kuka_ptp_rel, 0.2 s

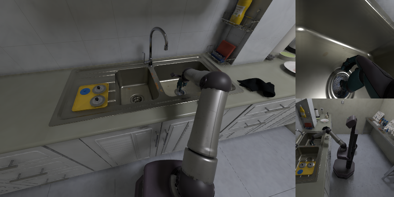R joints 16 55 13 65 -18 33 10, 729 -92 679, -13 3 -99, 98 -16 -14, 30, tips 11 25 124, 27 69 125, 4 72 124, -10 40 66, -21 39 59. Torso joints 450. Base. Head 2 48. Camera 21 156 1334, 67 2 -75, 4 -100 0

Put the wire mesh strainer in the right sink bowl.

GRIP(35.1)
SET_thumb({thumb_x 1.8, thumb_y -3.6, thumb_z -0.1})
SET_index({index_x -0.4, index_y 3.4, index_z 0.3})
SET_middle({middle_x 1.0, middle_y 2.5, middle_z 0.6})
